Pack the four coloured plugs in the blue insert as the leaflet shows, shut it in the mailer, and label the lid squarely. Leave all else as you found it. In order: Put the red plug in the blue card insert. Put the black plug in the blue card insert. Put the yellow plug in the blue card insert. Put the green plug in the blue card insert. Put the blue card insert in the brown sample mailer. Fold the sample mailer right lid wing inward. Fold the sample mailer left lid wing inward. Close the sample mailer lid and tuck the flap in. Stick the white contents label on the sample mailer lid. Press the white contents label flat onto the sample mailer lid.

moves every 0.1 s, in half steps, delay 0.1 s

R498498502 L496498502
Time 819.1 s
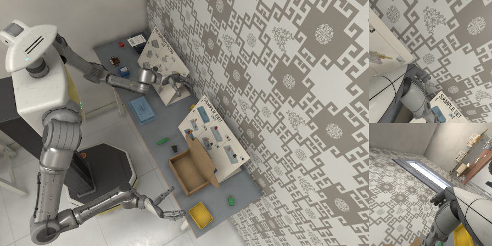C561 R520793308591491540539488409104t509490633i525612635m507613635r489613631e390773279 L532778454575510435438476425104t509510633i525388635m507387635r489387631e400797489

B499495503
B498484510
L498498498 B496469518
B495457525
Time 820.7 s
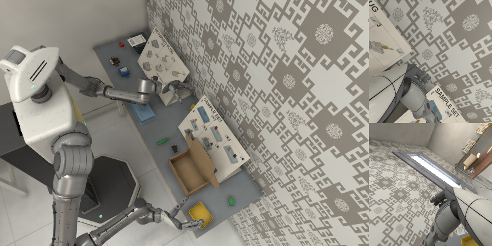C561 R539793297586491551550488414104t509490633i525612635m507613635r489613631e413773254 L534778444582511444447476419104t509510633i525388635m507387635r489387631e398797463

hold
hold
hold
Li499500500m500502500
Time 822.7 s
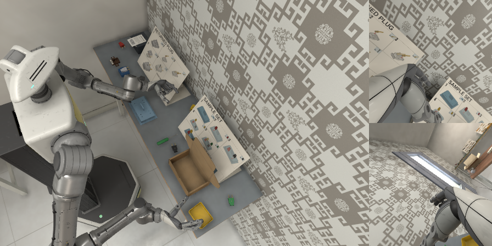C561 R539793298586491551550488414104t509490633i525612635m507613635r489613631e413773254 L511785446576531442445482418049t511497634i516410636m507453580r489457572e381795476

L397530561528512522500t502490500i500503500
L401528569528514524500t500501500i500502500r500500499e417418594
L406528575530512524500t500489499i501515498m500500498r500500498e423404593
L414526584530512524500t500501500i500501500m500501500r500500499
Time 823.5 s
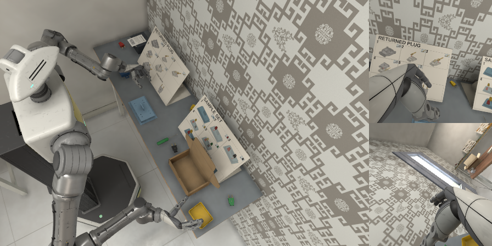C561 R539793298586491551550488414104t509490633i525612635m507613635r489613631e413773254 L473798479549575455436496424035t513486634i517416636m507453580r489457571e349760509

L433522599530512522500
L432522601528512524500
L436520602528510524500
L440518604528510522500
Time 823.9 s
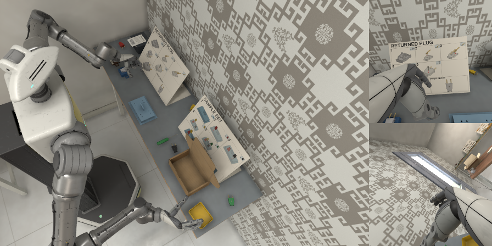C561 R539793298586491551550488414104t509490633i525612635m507613635r489613631e413773254 L458804501532590469429500429035t513485634i517414636m507453580r489457571e342737517

L444518604528510522500
L448516607528510522500e499438510
L452516607527510520500e503450508
L452516609527510520500e506462506
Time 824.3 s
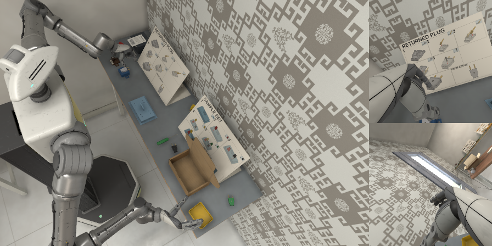C561 R538793298586491551550488414104t509490633i525612635m507613635r489613631e413773254 L446808524515598486424502435035t513485634i517414636m507453580r489457571e339723520

L452516609526510522500e504474504
L450516607526510522500e508480505
L455518601525508520500e510488505
L461516597525508516500
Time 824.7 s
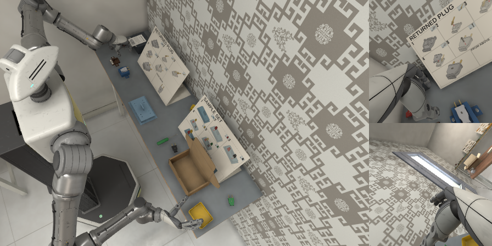C561 R538793298586491551550488414104t509490633i525612635m507613635r489613631e413773254 L435812548499600503419502441035t513485634i517414636m507453580r489457571e340716521

L467516590521506514500
L472516584517506511500
L476518578513504511500
L479516575511504509500
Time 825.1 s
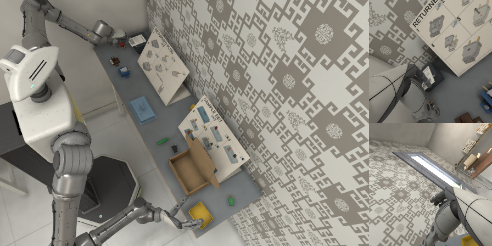C561 R538793298586491551550488414104t509490633i525612635m507613635r489613631e413773254 L428816568490598517416501446035t513485634i517414636m507453580r489457571e343717522

L481514571511504509500
L482512561512504507500
L487510545510502505500
L490506529
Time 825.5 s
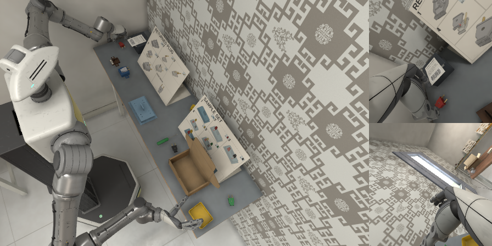C561 R538793298586491551550488414104t509490633i525612635m507613635r489613631e413773254 L424820583485596524415500448035t513485634i517414636m507453580r489457571e346721522

L495502516504500502500
hold
hold
hold
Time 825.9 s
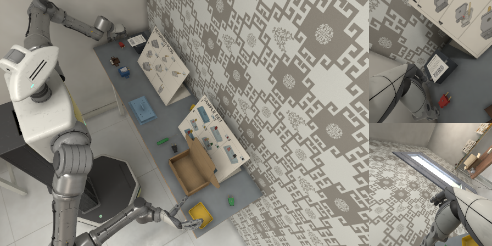C561 R538793298586491551550488414104t509490633i525612635m507613635r489613631e413773254 L423821586484595526415500448035t513485634i517414636m507453580r489457571e348723523

hold
L498496498
L498494496
hold
L498496496
hold
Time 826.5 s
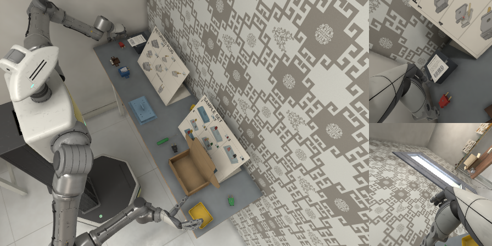C561 R538793298586491551550488414104t509490633i525612635m507613635r489613631e413773254 L423820586484595526415500448035t513485634i517414636m507453580r489457571e347722523

hold
L498502502498498498500t500499500i500502500
L497504508496494496500t501496500i500503500
L495510516492490493500t501490499i501511499m500500499r500500499
L492514522489484491500t500501500i500501500m500500501r501500500
